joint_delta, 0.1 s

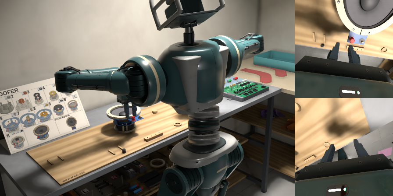R joints 83 83 -91 132 -97 85 -112, 316 -322 155, 0 -1 -100, -32 -95 1, 60. L joints 86 30 -97 121 -98 83 -91, 343 66 138, 1 -1 -100, -4 -100 1, 28. Torso joints 447. Base. Camera -864 908 776, 74 -58 -36, -63 -77 -6

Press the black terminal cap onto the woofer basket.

L478585465582452481453500 B500500500
